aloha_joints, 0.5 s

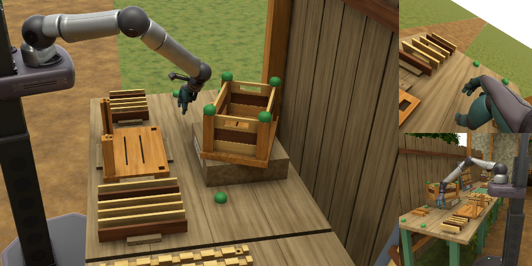R joints 38 80 35 66 -1 55 -97, 567 -58 83, -19 4 -98, 24 97 -1, 49, tips 15 15 124, 24 78 126, 6 79 125, -10 40 66, -21 39 59. Torso joints 839. Base. Camera -93 -1647 977, 36 78 -51, 91 -42 1
[0.661, 1.388, 0.613, 1.160, -0.016, 0.958, -1.689, 0.51, 0.015, 0.015, 0.124, 0.024, 0.078, 0.126, 0.006, 0.079, 0.125, -0.010, 0.040, 0.066, -0.021, 0.039, 0.059, 0.839, 0.000, 0.000, 0.000]

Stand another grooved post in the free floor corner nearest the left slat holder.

[0.675, 1.446, 0.725, 1.133, -0.065, 0.606, -1.922, 0.51, 0.015, 0.014, 0.125, 0.024, 0.078, 0.126, 0.007, 0.079, 0.126, -0.010, 0.040, 0.066, -0.021, 0.039, 0.059, 0.839, 0.000, 0.000, 0.000]
